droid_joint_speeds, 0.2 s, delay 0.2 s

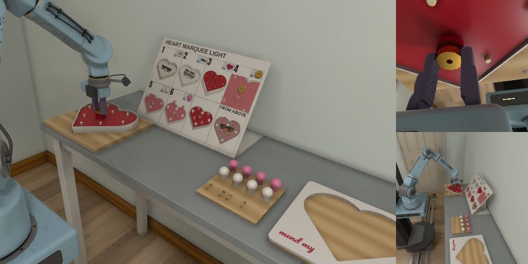R joints -57 46 -45 103 26 57 158, 517 231 859, 0 -1 -100, -2 -100 1, 27. Torso joints 468. Base. Camera -73 -570 1303, 73 50 -47, 60 -80 6

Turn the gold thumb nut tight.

[0.00, 0.00, 0.00, 0.00, 0.00, 0.00, 0.00, 0.42, 0.000, 0.000, 0.000, 0.00]
